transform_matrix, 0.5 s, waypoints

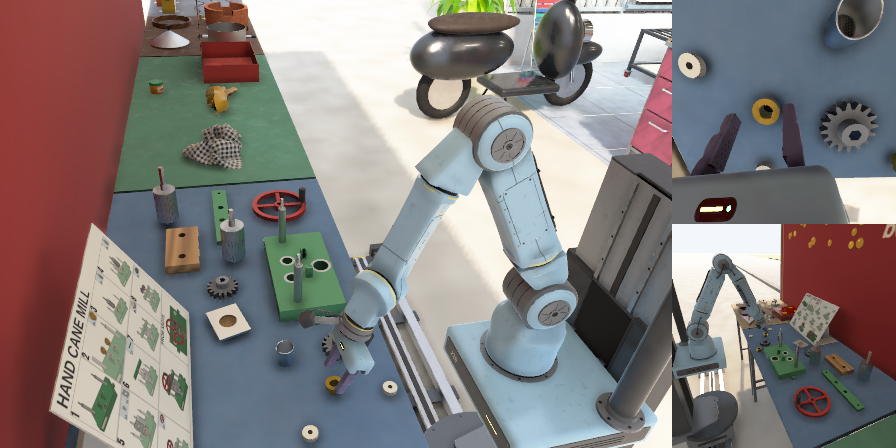R 491 14 852, 41 2 -91, 9 -100 2, 52. Base. Camera 686 677 1650, -22 -79 -57, -97 24 5
matrix: 0.908 0.090 0.410 0.491 0.088 -0.996 0.023 0.014 0.410 0.015 -0.912 0.852; gripper: 0.052
base: 0.000 0.000 0.000

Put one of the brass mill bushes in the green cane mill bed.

matrix: 0.910 0.083 0.407 0.493 0.080 -0.996 0.026 0.020 0.408 0.009 -0.913 0.832; gripper: 0.044
